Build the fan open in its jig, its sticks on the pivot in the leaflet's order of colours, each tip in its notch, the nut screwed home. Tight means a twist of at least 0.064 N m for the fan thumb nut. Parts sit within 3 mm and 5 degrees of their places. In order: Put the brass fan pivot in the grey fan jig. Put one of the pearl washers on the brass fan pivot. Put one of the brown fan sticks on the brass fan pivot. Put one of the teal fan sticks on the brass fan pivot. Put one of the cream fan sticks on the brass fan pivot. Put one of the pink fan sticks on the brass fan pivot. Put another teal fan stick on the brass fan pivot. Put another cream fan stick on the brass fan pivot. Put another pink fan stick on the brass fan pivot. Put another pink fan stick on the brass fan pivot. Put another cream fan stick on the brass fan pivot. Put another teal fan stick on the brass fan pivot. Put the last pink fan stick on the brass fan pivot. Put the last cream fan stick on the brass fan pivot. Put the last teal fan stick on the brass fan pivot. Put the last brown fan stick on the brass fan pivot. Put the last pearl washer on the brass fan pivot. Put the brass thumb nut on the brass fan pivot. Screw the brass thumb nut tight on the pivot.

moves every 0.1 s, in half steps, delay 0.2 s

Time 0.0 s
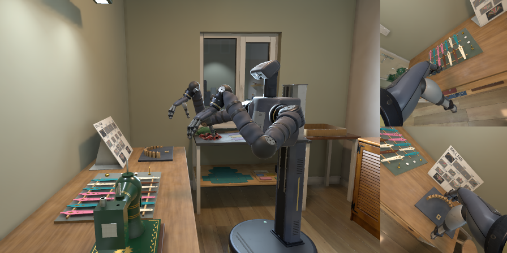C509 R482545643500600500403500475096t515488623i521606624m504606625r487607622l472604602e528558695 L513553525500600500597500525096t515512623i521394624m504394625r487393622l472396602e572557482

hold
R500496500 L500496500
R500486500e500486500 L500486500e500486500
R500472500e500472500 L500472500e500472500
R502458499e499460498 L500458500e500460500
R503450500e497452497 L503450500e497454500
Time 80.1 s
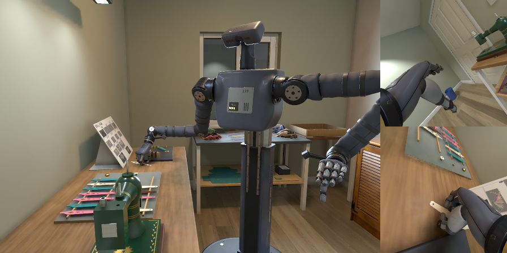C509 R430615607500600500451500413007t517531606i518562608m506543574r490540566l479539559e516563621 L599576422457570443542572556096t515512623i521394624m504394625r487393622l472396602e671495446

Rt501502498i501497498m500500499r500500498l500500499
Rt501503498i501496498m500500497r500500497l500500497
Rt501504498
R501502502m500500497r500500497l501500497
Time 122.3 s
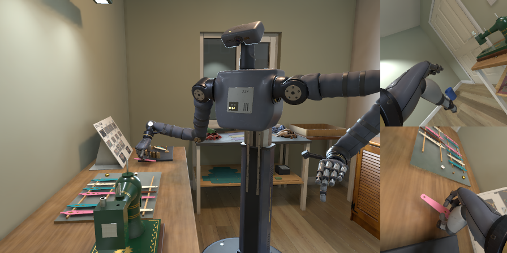C509 R431606604501600501460501408009t518530607i518563608m507545564r490542557l478541552e513569613 L598576422457570443542572556096t515512623i521394624m504394625r487393622l472396602e671495446

R509456560500506500500
R515476586500508500500
R518492602500508500500e505478527
R518498605500508500500e501476526
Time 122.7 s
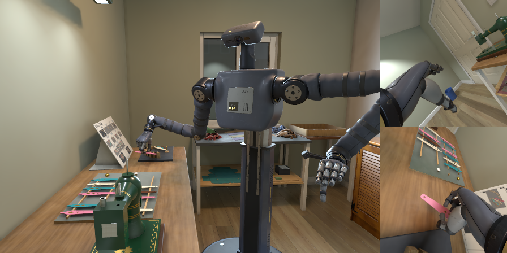C509 R432596611500600501458501409009t518530607i518563608m507545564r490542557l478541552e513566617 L598576422457570443542572556096t515512623i521394624m504394625r487393622l472396602e671495446

R517500604500508500500e499472530
R517500604502508499500e496468532
R518500605502508499500
R518500605500508500500
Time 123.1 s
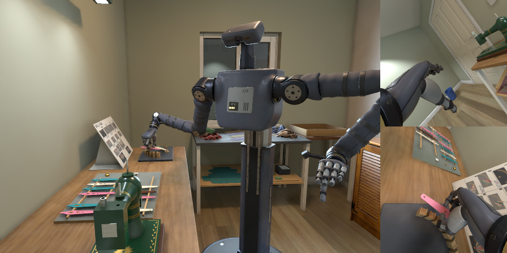C509 R436595634500600501452501412009t518530607i518563608m507545564r490542557l478541552e513561624 L598576422457570443542572556096t515512623i521394624m504394625r487393622l472396602e671495446

R518500602501508502500t499503499
R517500601503508500500
R515500589502508499500
R513500575502506499500
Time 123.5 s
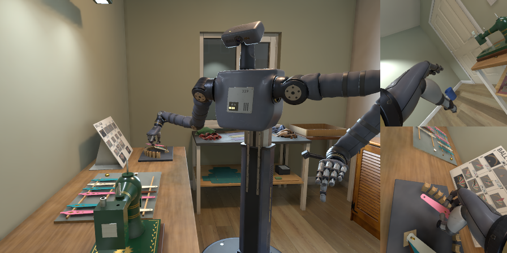C509 R440595656500600500447500415009t518530607i518563608m507545564r490542557l478541552e510552631 L598576422457570443542572556096t515512623i521394624m504394625r487393622l472396602e671495446

R508500553503504500500
R504500533
R502500514503502500500
hold
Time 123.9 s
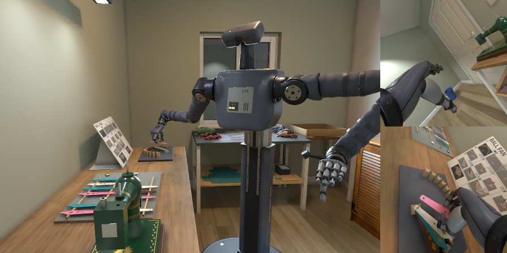C509 R443595672501600500443501418009t517529607i518563608m507545564r490542557l478541552e504543636 L598576422457570443542572556096t515512623i521394624m504394625r487393622l472396602e671495446

hold
R501506502
R503512503503500500500t500502498m500500501l501500501
R503514503504500502500i501496498m500500502r500500501
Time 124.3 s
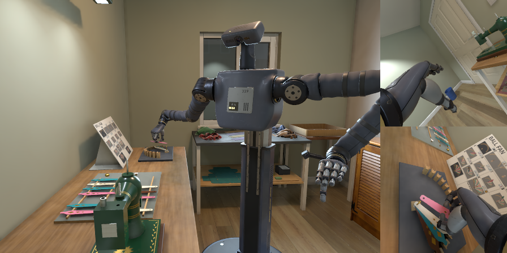C509 R443595675500600501442501418009t517529607i518563608m507545564r490542557l478541552e503541637 L598576422457570443542572556096t515512623i521394624m504394625r487393622l472396602e671495446

R504512502504502502500t500502499m500499503r500500502l501499502
R503510500
R500508500t500501499i500497499m500500502r500500502l500499502
R500508500m500500502
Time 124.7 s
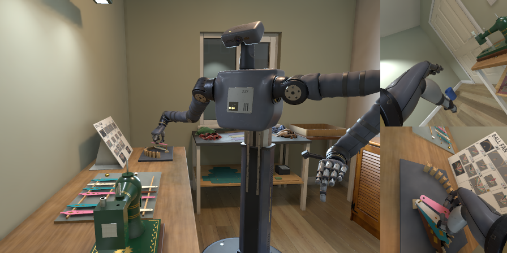C509 R443598675500600504442503419009t517529607i518563608m507544566r490542559l479541553e504543636 L598576422457570443542572556096t515512623i521394624m504394625r487393622l472396602e671495446

R500506500r500499501
R500506500r500499501
R500506500m500500501l501500501
R500508500r500500501
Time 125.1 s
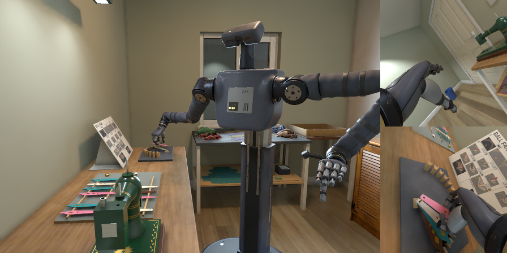C509 R444600675500600504442503419009t517529607i518563608m507544568r490541561l478540555e504543636 L598576422457570443542572556096t515512623i521394624m504394625r487393622l472396602e671495446

R500508500
R500506500
R500506500
R500508500
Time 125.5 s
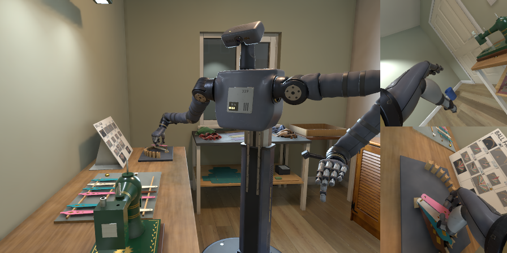C509 R444601675500600504442503419009t517529607i518563608m507544569r490541562l479540556e504543636 L598576422457570443542572556096t515512623i521394624m504394625r487393622l472396602e671495446

R500506500
R500504500
hold
hold
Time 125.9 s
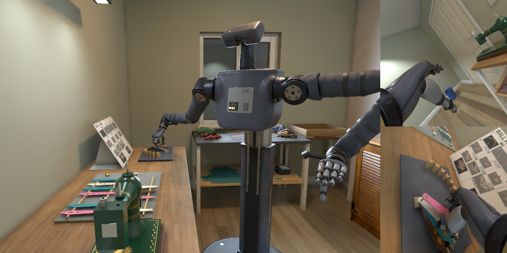C509 R444603675500600504442503419009t517529607i518563608m507544569r490541562l479540556e503544636 L598576422457570443542572556096t515512623i521394624m504394625r487393622l472396602e671495446

hold
R500494500
R500488500
R500484500
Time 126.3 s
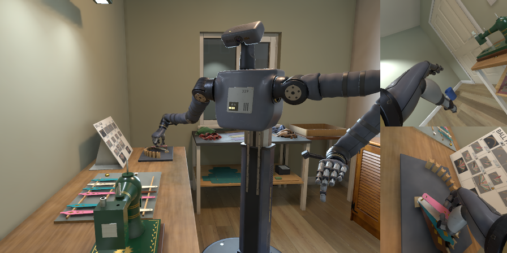C509 R444603675500600504442503419009t517529607i518563608m507544569r490541562l479540556e503544636 L598576422457570443542572556096t515512623i521394624m504394625r487393622l472396602e671495446

R500482500
R500484500
R500488500
Rm500500501
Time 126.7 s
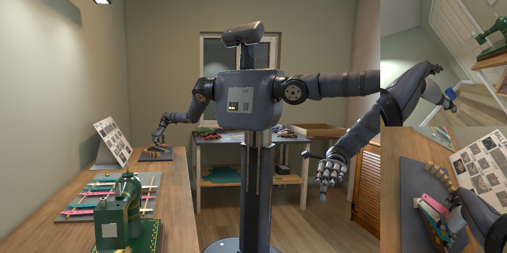C509 R444600675500600504442503419009t517529607i518563608m507544569r490541562l479540556e504543636 L598576422457570443542572556096t515512623i521394624m504394625r487393622l472396602e671495446

hold
hold
R500498500501498502500
R500498500502498506500
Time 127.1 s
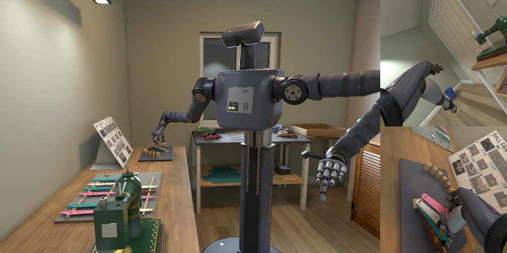C509 R444598675500600504442503419009t517529607i518563608m507544570r490541562l479540556e505543636 L598576422457570443542572556096t515512623i521394624m504394625r487393622l472396602e671495446

R503500500505500509500
R503500500505500509500
R500498500505500509500
R499500498505500509500
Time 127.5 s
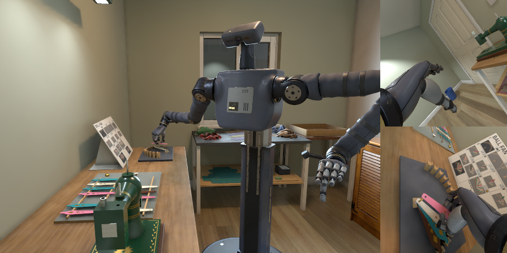C509 R444598675495600507442503419009t517529607i518563608m507544570r490541562l479540556e507544636 L598576422457570443542572556096t515512623i521394624m504394625r487393622l472396602e671495446

R500500497505498509500
R502500499504498507500
R501502502
R501506502501500502500
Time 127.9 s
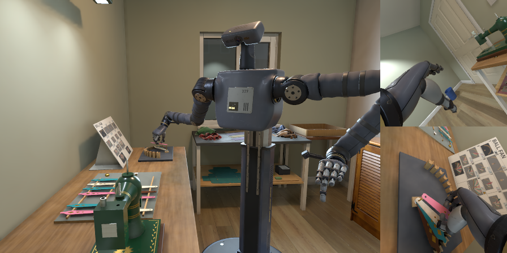C509 R443598675489599510443502418009t517529607i518563608m507544570r490541562l479540556e511547635 L598576422457570443542572556096t515512623i521394624m504394625r487393622l472396602e671495446

R500508500
R500508500
R500506500
R500506500
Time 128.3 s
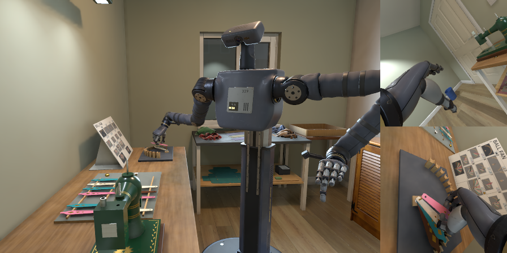C509 R443599675487599511443502418009t517529607i518563608m507544570r490541562l479540556e511548634 L598576422457570443542572556096t515512623i521394624m504394625r487393622l472396602e671495446

R500506500
R500506500
hold
hold
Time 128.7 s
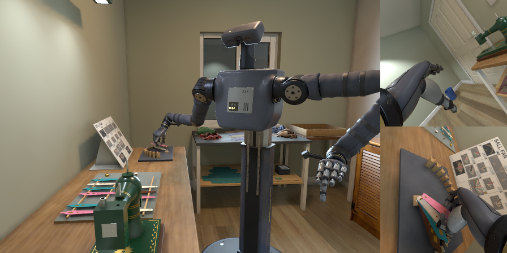C509 R443601676487599511443502418009t517529607i518563608m507544570r490541562l479540556e511548634 L598576422457570443542572556096t515512623i521394624m504394625r487393622l472396602e671495446

hold
R499502498
R499504498
R500506500
R500506500
R500506500
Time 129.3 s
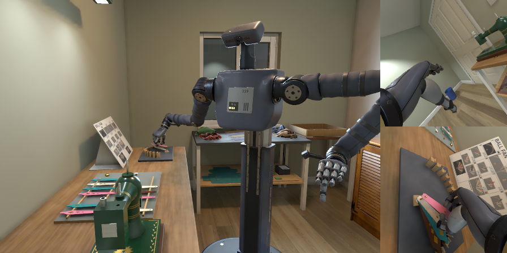C509 R443601675487599511443502418009t517529607i518563608m507544570r490541562l479540556e511549634 L598576422457570443542572556096t515512623i521394624m504394625r487393622l472396602e671495446

R500506500
hold
hold
hold
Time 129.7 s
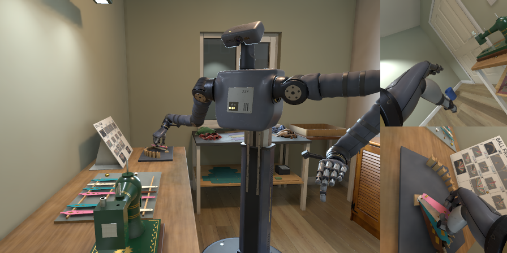C509 R443603675487599511443502418009t517529607i518563608m507544570r490541562l479540556e510549633 L598576422457570443542572556096t515512623i521394624m504394625r487393622l472396602e671495446

R500508500
R500516500
R500520500
R501518502
R500512500
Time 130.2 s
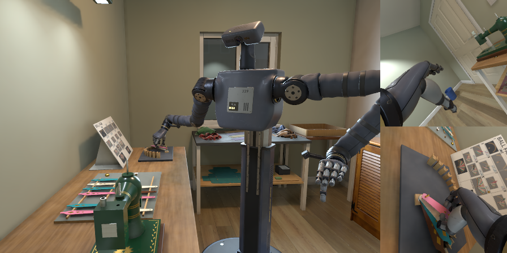C509 R443605675487599511443502418009t517529607i518563608m507544570r490541562l479540556e510549633 L599576422457570443542572556096t515512623i521394624m504394625r487393622l472396602e671495446

hold
hold
hold
Ri501498499
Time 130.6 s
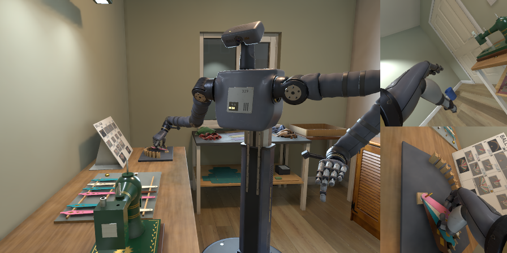C509 R443607675487599511443502418009t517529607i518563608m507544570r490541562l479540556e509549633 L598576422457570443542572556096t515512623i521394624m504394625r487393622l472396602e671495446

Rt500501500i500499500
Rt500499500i500501500
Rt500497500i500502500
Rt500496500i500504500
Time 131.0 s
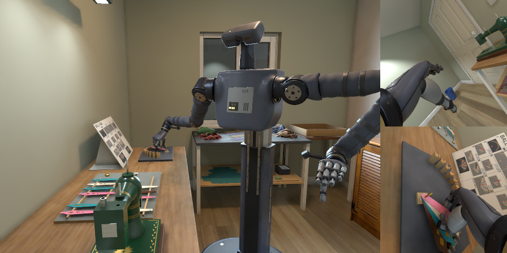C509 R443607675487599511443502418009t517529607i518563608m507544570r490541562l479540556e509549633 L598576422457570443542572556096t515512623i521394624m504394625r487393622l472396602e671495446

Rt500496500i499506500m500500502r500500502l500500502
Rm500500503
Rr500500502l500499502
Rm500500502r500500502
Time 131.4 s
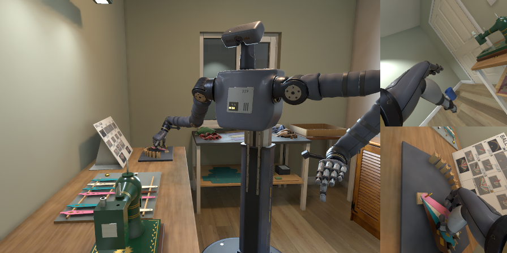C509 R443607675487599511443502418015t517525607i518567608m507544571r490541562l479540556e509549633 L598576422457570443542572556096t515512623i521394624m504394625r487393622l472396602e671495446

Rl500500501
R500498500l500500501
R500488500r500499501
R502474499
R502452496
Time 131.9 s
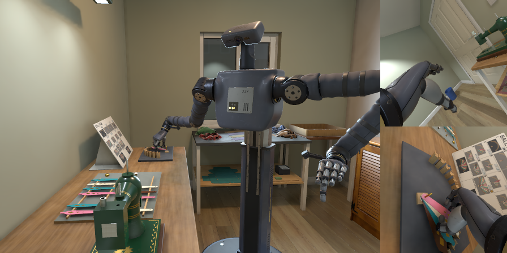C509 R443607675487599511443502418017t517524607i517570608m507544574r490541565l478539559e509549633 L598576422457570443542572556096t515512623i521394624m504394625r487393622l472396602e671495446

R498438486
R490454451499496498500
R484480412499490498500
R481496393499490498500
